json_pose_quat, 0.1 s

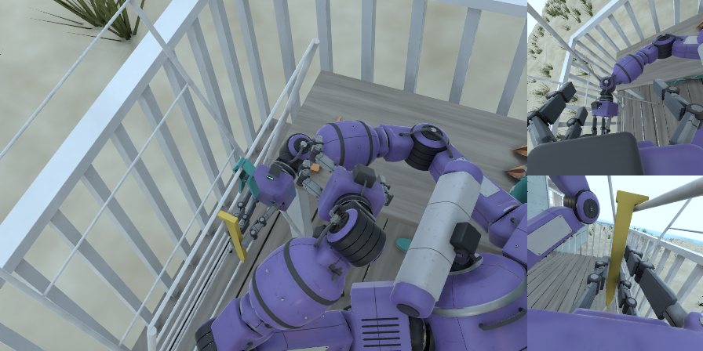R 435 396 966, -64 77 0, 77 64 -2, 23. L 392 167 1151, 81 -28 -51, -52 -74 -42, 128. Camera -161 396 2054, 55 -7 -83, -33 -93 -14
{"right": {"position": [0.435, 0.396, 0.966], "rotation": [0.644, -0.309, -0.635, -0.294], "gripper": 0.023}, "left": {"position": [0.392, 0.167, 1.151], "rotation": [0.043, -0.793, 0.355, -0.493], "gripper": 0.128}}

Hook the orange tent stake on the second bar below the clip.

{"right": {"position": [0.438, 0.400, 0.966], "rotation": [0.634, -0.291, -0.642, -0.317], "gripper": 0.027}}
